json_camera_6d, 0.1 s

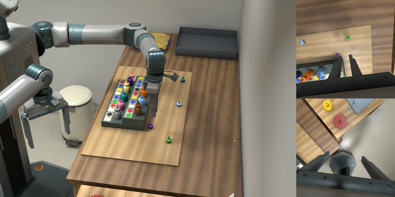R -356 140 1473, 0 82 57, -83 32 -46, 128. L 24 57 1766, -2 82 58, -16 57 -81, 28. Base. Camera 1211, 0 -82 -57
{"right": {"position": [-0.356, 0.140, 1.473], "rotation": [0.561, 0.477, -0.677, -0.828, 0.319, -0.462], "gripper": 0.128}, "left": {"position": [0.024, 0.057, 1.766], "rotation": [0.986, 0.111, -0.122, -0.164, 0.568, -0.807], "gripper": 0.028}, "base": [0.000, 0.000, 0.000]}

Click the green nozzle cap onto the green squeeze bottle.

{"right": {"position": [-0.356, 0.140, 1.473], "rotation": [0.561, 0.477, -0.676, -0.828, 0.319, -0.461], "gripper": 0.128}, "left": {"position": [0.074, 0.104, 1.765], "rotation": [0.986, 0.100, -0.130, -0.164, 0.567, -0.807], "gripper": 0.028}, "base": [0.000, 0.000, 0.000]}
